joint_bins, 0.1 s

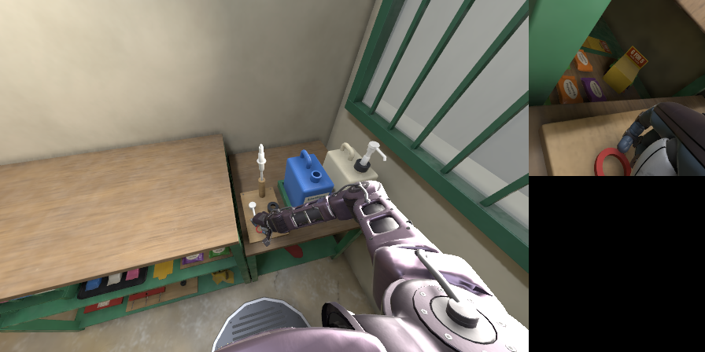R joints 58 35 -114 87 8 -27 77, 449 -83 15, -1 0 -100, 82 57 0, 19, tips 14 17 91, 14 60 92, 5 37 57, -8 34 51, -17 33 46. Torso joints 636. Base. Head -14 49. Camera 127 -21 734, 64 -16 -75, -25 -97 0

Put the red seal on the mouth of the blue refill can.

132 130 127 133 131 126 126 14 128 128 128 128 128 128 128 128 128 128 128 127 128 128 127 128 128 128 128 128 128
